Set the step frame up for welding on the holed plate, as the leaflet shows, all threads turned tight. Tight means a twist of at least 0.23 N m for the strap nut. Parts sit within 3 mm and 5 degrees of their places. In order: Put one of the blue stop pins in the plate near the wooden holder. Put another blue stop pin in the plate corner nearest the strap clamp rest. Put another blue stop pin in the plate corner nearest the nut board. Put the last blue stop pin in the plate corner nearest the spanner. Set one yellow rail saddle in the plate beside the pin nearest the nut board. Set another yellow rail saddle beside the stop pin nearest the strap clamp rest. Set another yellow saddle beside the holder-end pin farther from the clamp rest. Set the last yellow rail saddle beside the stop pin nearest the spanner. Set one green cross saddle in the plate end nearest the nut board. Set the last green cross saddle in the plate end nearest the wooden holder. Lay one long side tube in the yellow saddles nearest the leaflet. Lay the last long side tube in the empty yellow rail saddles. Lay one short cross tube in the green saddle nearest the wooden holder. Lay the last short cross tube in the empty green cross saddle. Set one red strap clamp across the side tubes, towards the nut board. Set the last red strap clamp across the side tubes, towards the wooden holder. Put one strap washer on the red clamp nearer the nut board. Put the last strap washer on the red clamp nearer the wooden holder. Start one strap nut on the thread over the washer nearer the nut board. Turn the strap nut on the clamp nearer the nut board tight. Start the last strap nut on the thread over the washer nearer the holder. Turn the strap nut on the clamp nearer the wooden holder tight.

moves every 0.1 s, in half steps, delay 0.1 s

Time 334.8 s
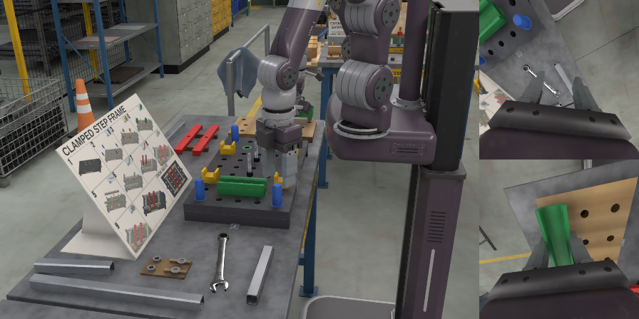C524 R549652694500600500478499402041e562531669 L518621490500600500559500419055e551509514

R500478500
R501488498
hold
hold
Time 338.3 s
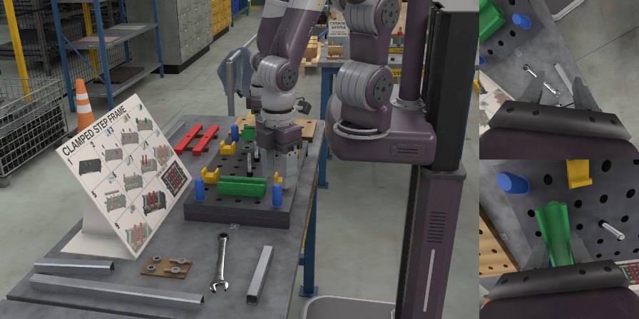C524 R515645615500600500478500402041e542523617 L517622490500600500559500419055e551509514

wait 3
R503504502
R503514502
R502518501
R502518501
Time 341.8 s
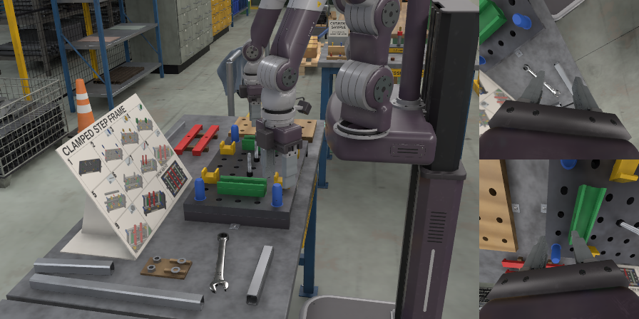C524 R509640631500600500514500401047e543521625 L517622490500600500559500419055e551509514

R476502552502462501496
R473504550502462501500
R471508549502464501500
R468510546503464500500
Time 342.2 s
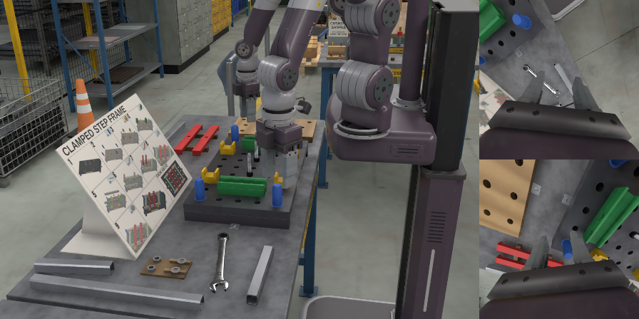C524 R503640642500600499541500409043e541524632 L518622490500600500559500419055e551509514

R465512541501462498500
R462514534500462500500
R459518532500464503497
R456520529502464501500
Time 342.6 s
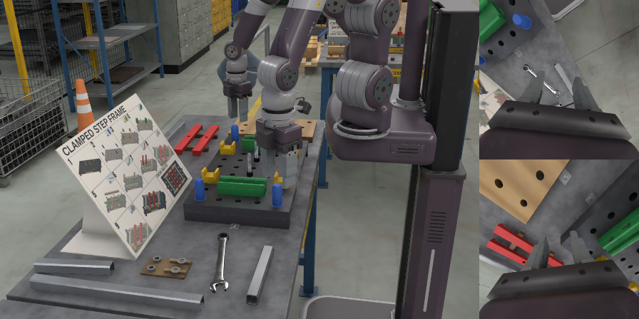C524 R495644650501600499565499424043e535530637 L517622490500600500559500419055e551509514

R455520527502462501500
R454522525502462501500
R452522524502464501500
R453524523500464503500
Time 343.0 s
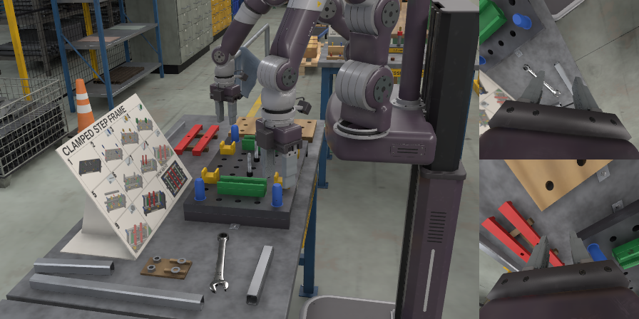C524 R485649656501600500584499446040e529538641 L517622490500600500559500419055e551509514

R455522521500464503500
R458520519502468501500
R468516516502474501500
R477510511499482502500
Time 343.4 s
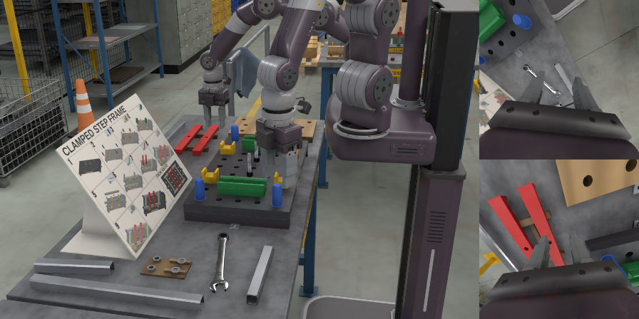C524 R475654661501600500595499469040e523548644 L517622490500600500559500419055e551509514

R485506506499488502500
R492502504502494501500
R496500502502498501500
R500498500
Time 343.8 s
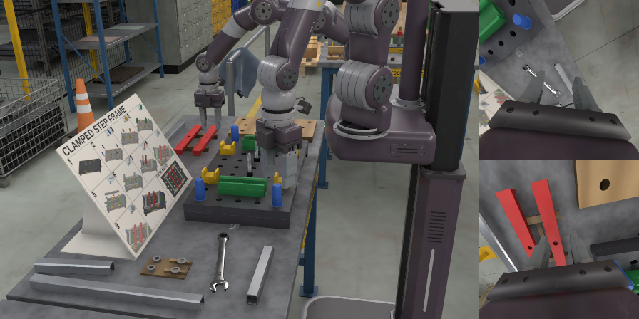C524 R472655663500600500597500477040e521553645 L518622490500600500559500419055e551509514

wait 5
R501498498
hold
hold
R503498500
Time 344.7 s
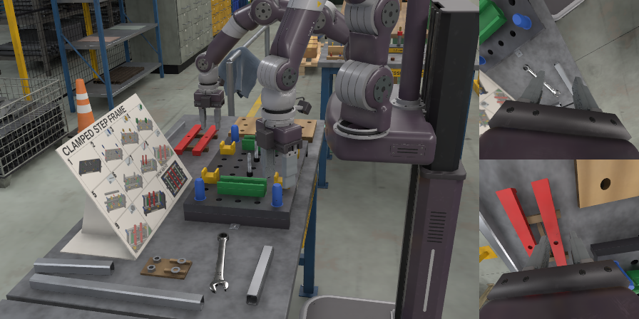C524 R471655662500600500597500477040e521553644 L518622490500600500559500419055e551509514

B506502500
B518505500
B532509499
B544513499
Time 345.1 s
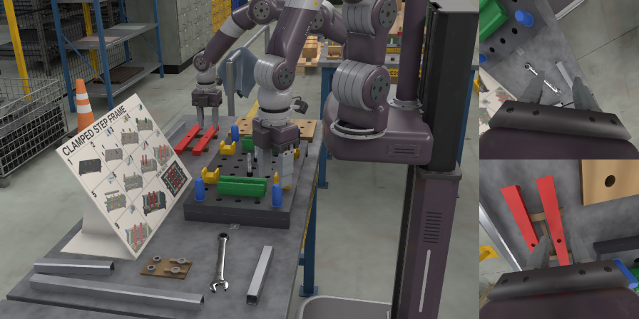C524 R468654662499600500597501476040e518553644 L514621490499600500559500419055e548509514

B551516499
B554516499
B552515498
B547514499
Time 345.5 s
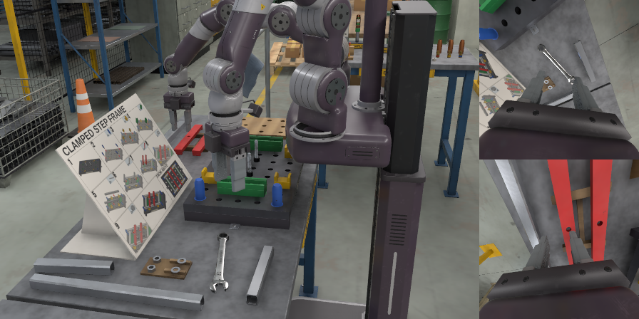C524 R446656661500600500597500476040e496553643 L491622488500600500558500419055e526509512

B537511499
B524507499
B510503500
hold
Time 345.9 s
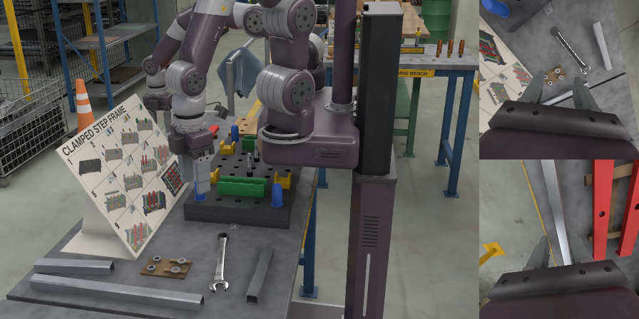C524 R428656660501600500597499476040e479552642 L473622487501600500558500419055e509509512

hold
hold
hold
hold
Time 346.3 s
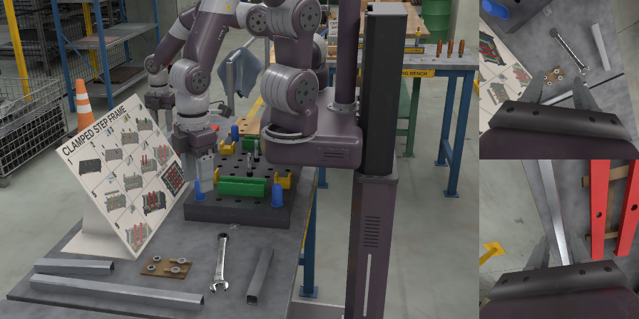C524 R430655660500600500597500476040e479552642 L475621487500600500558500419055e508509511

hold
hold
hold
hold
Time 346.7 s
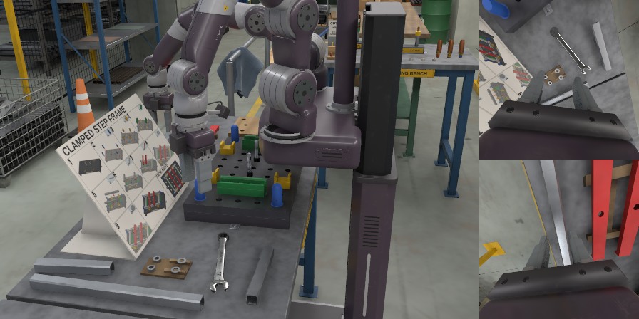C524 R429655660500600500597500476040e478552642 L474622487500600500558500419055e508509511

R501500498
R502502497
R505510496
R504516498
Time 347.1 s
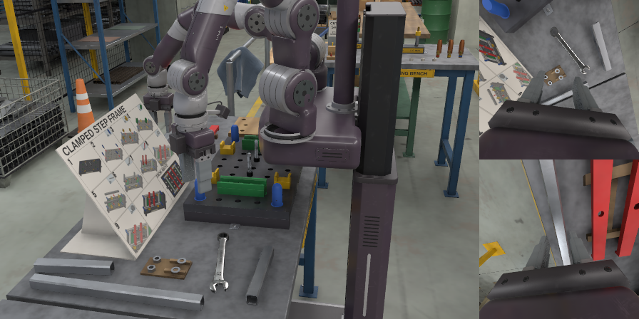C524 R429656660500600500597500476040e478553642 L474622487500600500558500419055e508509511

R503514500
R502506501
R502502501
hold
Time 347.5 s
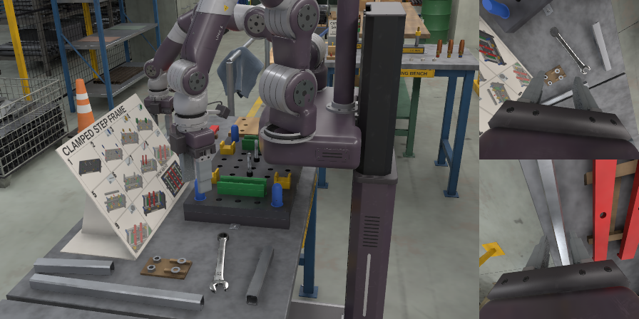C524 R429659660500600500597500476040e478554642 L474622487500600500558500419055e508509511

hold
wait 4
R504504498
R506514499
R506526499
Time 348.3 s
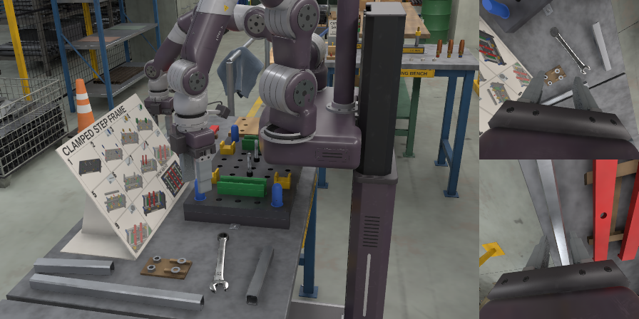C524 R430660659500600500597500476040e478555642 L474622487500600500558500419055e508509511

R503532500
R501528498
R503518500
R503508500
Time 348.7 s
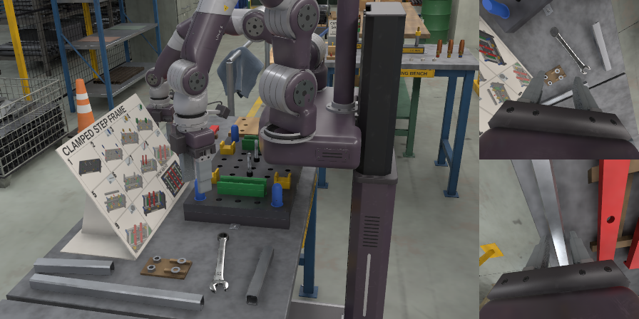C524 R430666659500600500597500476040e476559642 L474622487500600500558500419055e508509511

hold
hold
R502498501500500500480
hold
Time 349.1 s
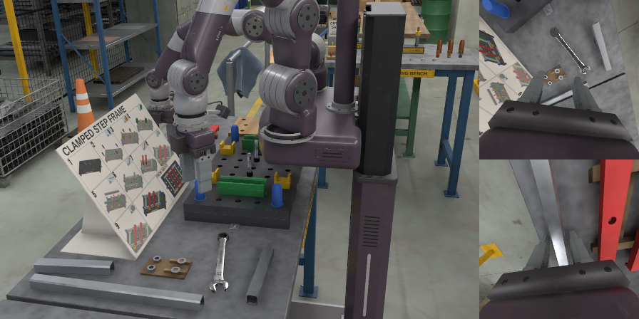C524 R430667659500600500597500476040e476560642 L474622487500600500558500419055e508509511

hold
hold
R502496501500500500490
R502490501500500500490
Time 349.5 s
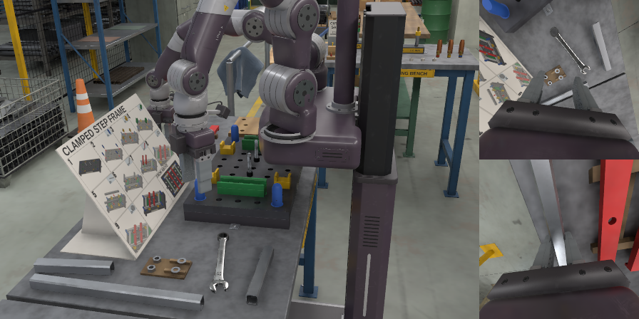C524 R430667659500600500597500476024e476560642 L474622487500600500558500419055e508509511

R500482500500500500490
R501464498
R503448500
R503430500
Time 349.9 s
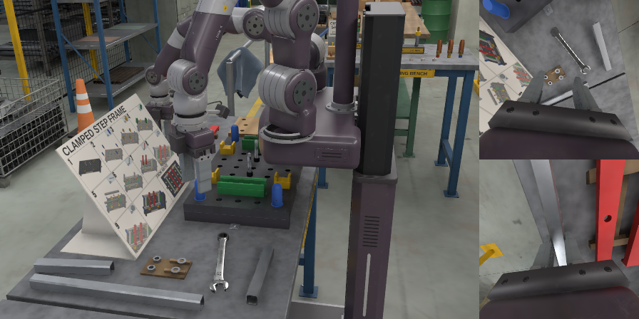C524 R430662659501600500597499476024e477558642 L474622487500600500558500419055e508509511

R503424500
R500432500
R500444500
R500460500
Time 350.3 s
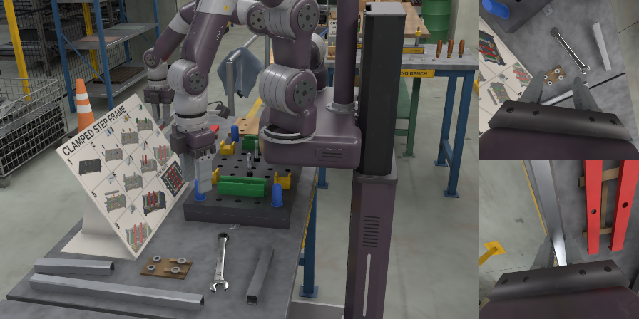C524 R430650659500600500597500476024e480548641 L474622487500600500558500419055e508509511

R503474500
R503486500
hold
hold
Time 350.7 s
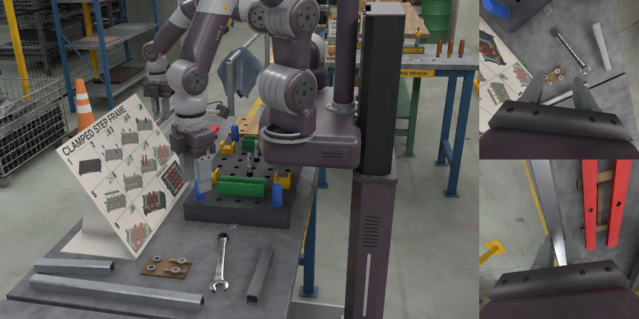C524 R430644659501600500597499476024e482544640 L474622487500600500558500419055e508509511

R507490498500498500500
R515486496500496500500
R529480491500490500500
R542476487500484500500
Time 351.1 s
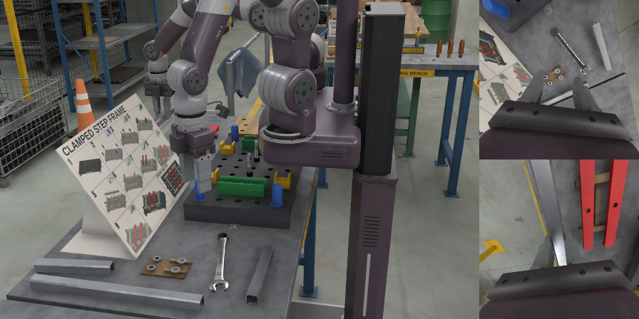C524 R432643659501600500598499478024e482543640 L474622487500600500558500419055e508509511

R559470481500480500500
R573464479500476500500
R585458476500470500500
R593456469498468499500
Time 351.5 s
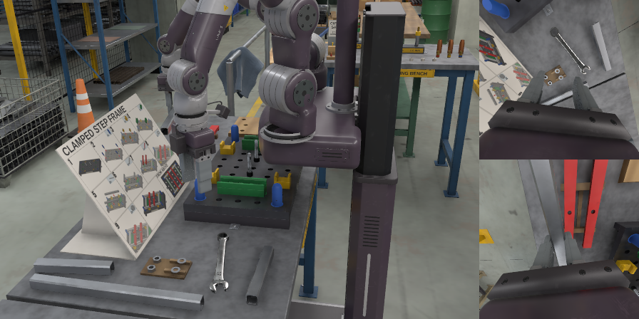C524 R445637655500600500600500496024e490532638 L474622487500600500558500419055e508509511

R589462457500470497500
R581470441500474497500
R564482420498482499500
R548492406498490499500
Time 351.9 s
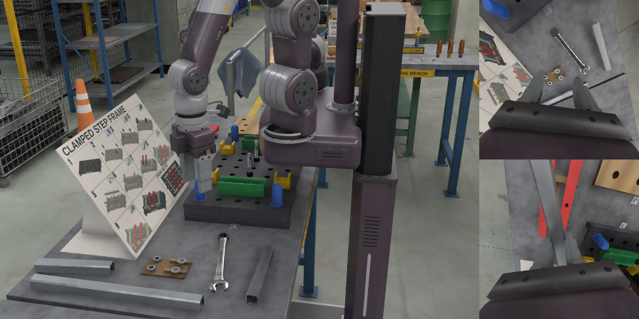C524 R463630644500600501598500518024e504520631 L474621487500600500558500419055e508509511

R538500399498500499500
R535506396498508499500
R532508397498516499500
R533510395497522500500
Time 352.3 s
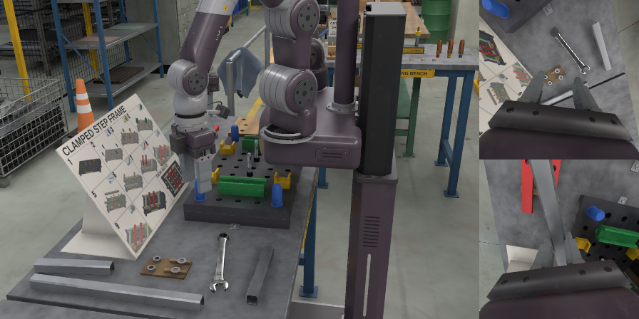C524 R471631622500600501599500515024e509516620 L474622487500600500558500419055e508509511

R533512395497526500500
R532510397496528499500
R530510403496528499500
R526508415498524499500
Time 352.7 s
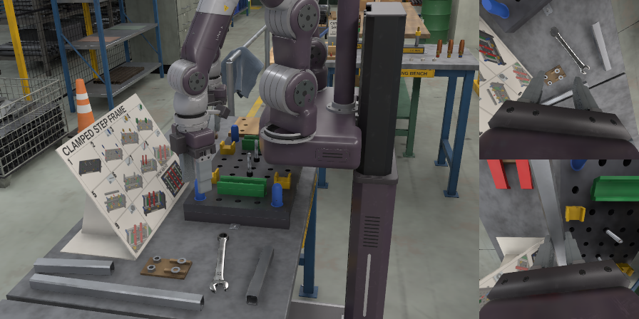C524 R478634600500600501600500494024e510516609 L474622487500600500558500419055e508509511

R521506431498520499500
R517504448497516500500
R513502465497510500500
R509500477498506499500
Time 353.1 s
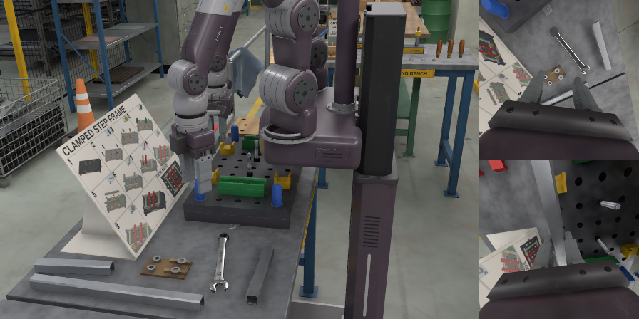C524 R482636586500600500598500480024e511517600 L474622487500600500558500419055e508509511

R506500489
hold
hold
R502496501
hold
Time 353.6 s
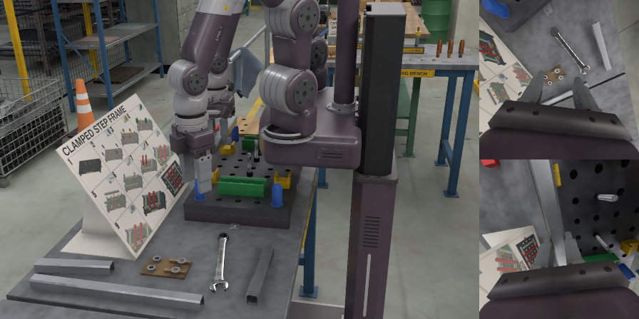C524 R482637584501600500598499478024e511518599 L474622487500600500558500419055e508509511

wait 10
R502504504
R502512507
R502514507
R502514504
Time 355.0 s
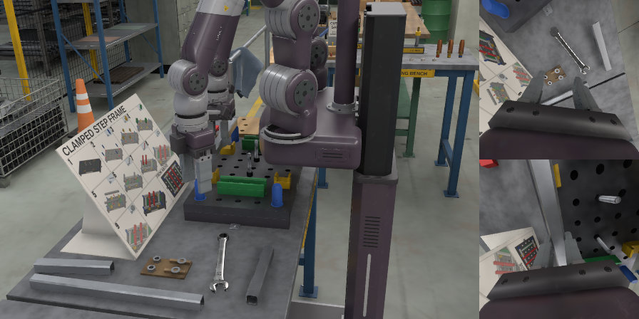C524 R482639585501600500598499478024e510519598 L474622487500600500558500419055e508509511

R502516501
R502516501
R503516502
R502516501
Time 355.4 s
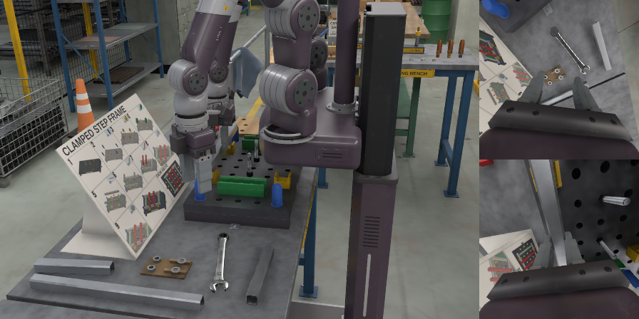C524 R483644585501600500598499478024e507522597 L474622487500600500558500419055e508509511

R502516501
R502516501
R502512501
R502508501
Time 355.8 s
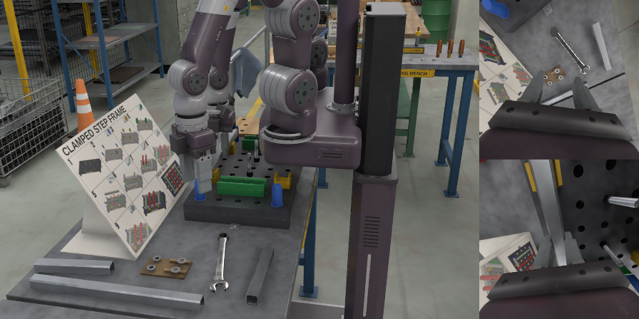C524 R482648585501600500598499478024e504525596 L474622487500600500558500419055e508509511

R503504502
hold
R502502501500502500500
hold
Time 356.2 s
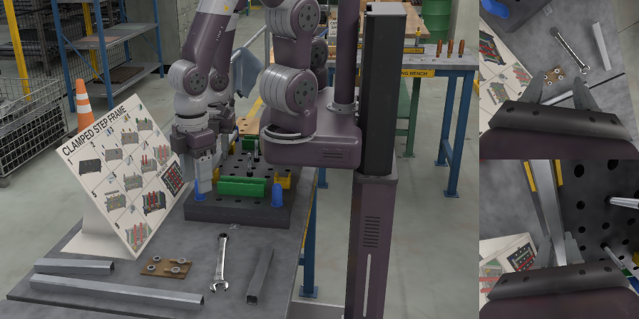C524 R482649585500600500598500478024e503526595 L474622487500600500558500419055e508509511

hold
R502496501500500500500
hold
hold
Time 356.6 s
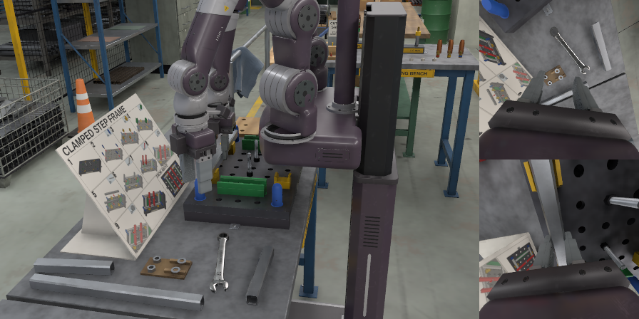C524 R482649585501600501598500478024e503526595 L474622487500600500558500419055e508509511

hold
R502496501500500500516 L498502499500502500500
R502498501 L492506494500506500500
R502492501 L482514487500512500500
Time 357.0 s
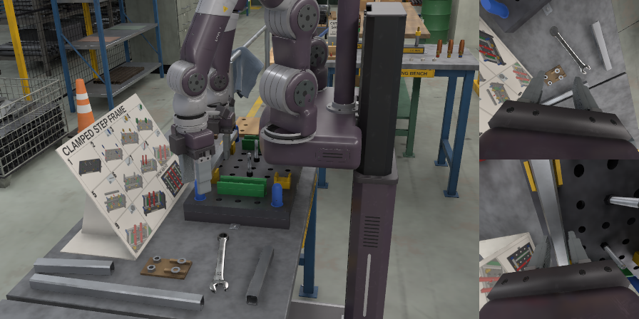C524 R482649585501600501598500478040e503526595 L473622487500600500557500418055e507509511

R503482502 L473524480500516500496
R502458504 L461532471499522502500
R498440506499504502500 L452538464499528502496
R487442520499514502500 L445544459499532502500
